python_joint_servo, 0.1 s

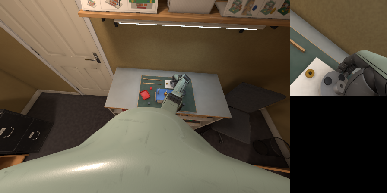R joints 30 41 34 23 -44 -39, 745 -293 41, 1 0 -100, 100 -5 1, 85, tips 19 3 149, 32 107 150, 8 108 150, -13 51 67. Torso joints 833. Camera 95 2 915, 47 2 -88, 4 -100 0
arm.servo_j([0.516, 0.724, 0.601, 0.402, -0.762, -0.677])
arm.gripper.move(0.085)
arm.move_thumb(0.019, 0.003, 0.149)
arm.move_index(0.032, 0.107, 0.150)
arm.move_middle(0.008, 0.108, 0.150)
arm.move_ring(-0.013, 0.051, 0.067)
torso.move(0.833)

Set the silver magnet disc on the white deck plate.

arm.servo_j([0.516, 0.721, 0.606, 0.401, -0.762, -0.676])
arm.gripper.move(0.088)
arm.move_thumb(0.019, 0.002, 0.149)
arm.move_index(0.032, 0.109, 0.150)
arm.move_middle(0.008, 0.111, 0.150)
arm.move_ring(-0.013, 0.052, 0.067)
